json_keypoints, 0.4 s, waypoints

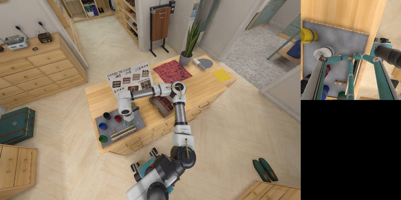R 448 -80 81, 0 -1 -100, -91 42 0, 17, tips 0 -15 200, 13 8 199, -13 8 199. Camera 122 -46 926, 43 -29 -85, -56 -83 0
{"arm": {"points": [447.8, -79.7, 200.9, 464.6, -88.2, 80.9, 430.6, -72.6, 80.9], "thumb": [0.0, -15.0, 199.7], "index": [13.0, 8.1, 199.5], "middle": [-12.7, 8.0, 199.1]}}

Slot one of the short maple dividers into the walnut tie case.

{"arm": {"points": [441.3, 15.9, 190.1, 460.3, 13.5, 70.2, 422.8, 18.1, 70.1], "index": [13.0, 8.0, 199.5], "middle": [-13.6, 8.9, 198.7]}}
